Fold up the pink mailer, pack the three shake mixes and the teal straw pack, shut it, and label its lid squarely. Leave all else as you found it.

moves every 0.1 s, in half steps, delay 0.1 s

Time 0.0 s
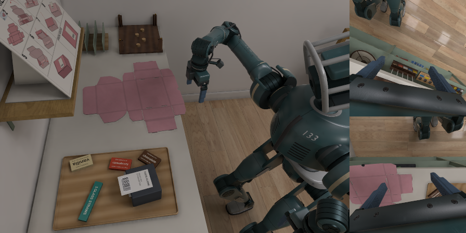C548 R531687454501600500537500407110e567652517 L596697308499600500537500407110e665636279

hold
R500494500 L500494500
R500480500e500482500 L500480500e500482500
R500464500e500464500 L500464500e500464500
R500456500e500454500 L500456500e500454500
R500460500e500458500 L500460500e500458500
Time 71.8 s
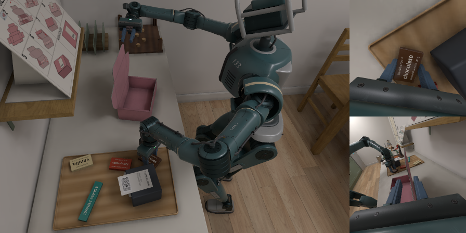C548 R452675525491525404400502510030e532667573 L487735400500600500448500415052e535653350

L498454499
L497414501
L496392502
L494396506498506499500e509464500
R500500500 L474426529498532499500
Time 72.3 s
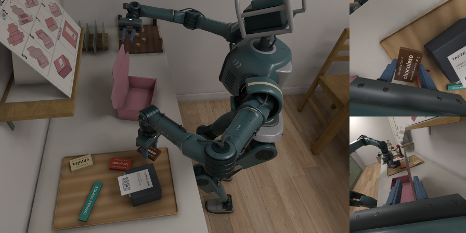C548 R452675525491525404400502510030e532667573 L486715400500600500446500416051e538648349

L452464556498558499500
L441490570498570499500
L440498576500574500500
L449500586500572500500e434490575
L459500596500566500500e438490580
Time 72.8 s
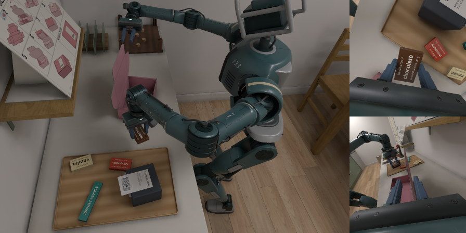C548 R452675525491525404400502510030e532667573 L473710418500600500408500460051e522644365

L473500604500554500500e444496581
L486502609500544500500e453500579
L497502611500536500500e459500580
L499500610502530501500e465498581
L499502610502524501500
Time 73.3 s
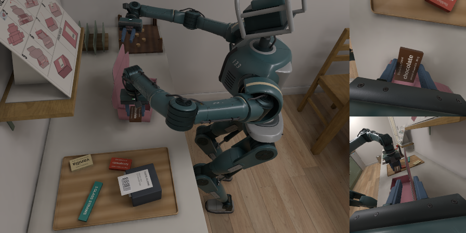C548 R452675525491525404400502510030e532667573 L469710443500600499400500497051e512643382

L497504611502518501500
L493506609500512500500
L490508610500506500500e483514603
L488508610e490514610
L488508601e499514603
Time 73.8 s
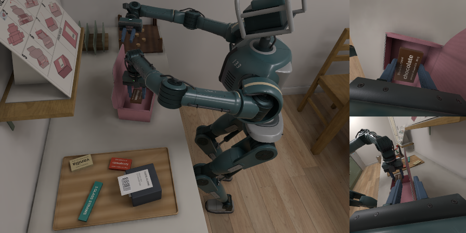C548 R452675525491525404400502510030e532667573 L467712472501600499400501509051e505646407

L491506564
L496502523
hold
L499498497502500501500
L498506499
